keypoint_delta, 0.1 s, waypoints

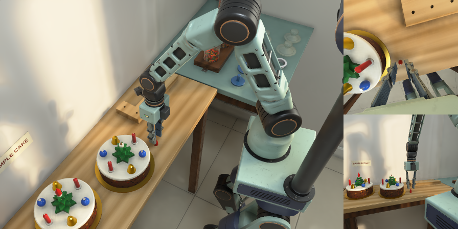R -52 965 740, -1 100 0, 51 1 86, 27. Camera 1018, 1 75 66, 100 -1 0

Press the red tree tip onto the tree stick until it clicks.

R499522500501500500503500500
